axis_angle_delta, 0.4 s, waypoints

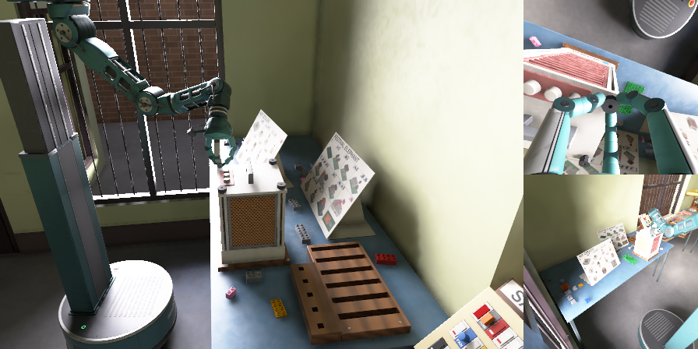R 578 -189 1058, 1 0 -100, 4 100 0, 21, tips 0 -18 152, 16 9 152, -17 10 152. Base. Camera 740 -1306 1565, -2 90 -44, 100 2 -1

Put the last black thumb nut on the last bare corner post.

position: 0.2 0.0 -0.2; rotation: 0.01 0.01 -1.00 26.8; gripper: 0.6; thumb: -0.1 1.2 -0.5; index: -1.4 -0.6 -0.7; middle: 1.5 -1.2 -0.9
base: 0.0 0.0 0.0
